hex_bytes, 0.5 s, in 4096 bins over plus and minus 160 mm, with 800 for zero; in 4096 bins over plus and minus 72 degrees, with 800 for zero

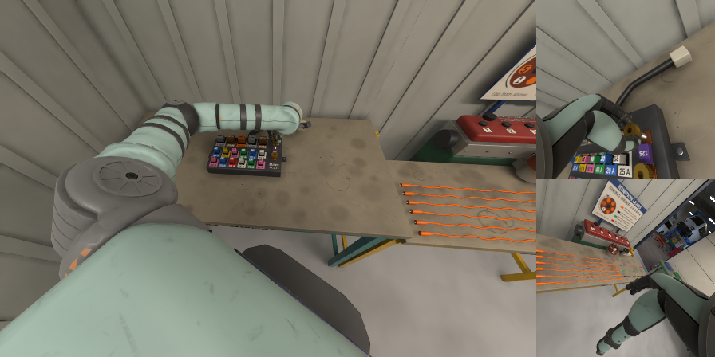R 587 202 -57, 0 100 0, 87 0 50, 81, tips 13 -10 103, 18 89 104, 3 90 105. L 21 508 528, 0 100 0, 43 0 -90, 19, tips 14 -22 104, 18 -55 106, 3 -53 106. Base. Camera 600, -1 83 56, 100 2 0

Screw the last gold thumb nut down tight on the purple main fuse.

8008008008008008000008008008008008008008008008008037F4866800800800F31800800800800800800800800800800800800
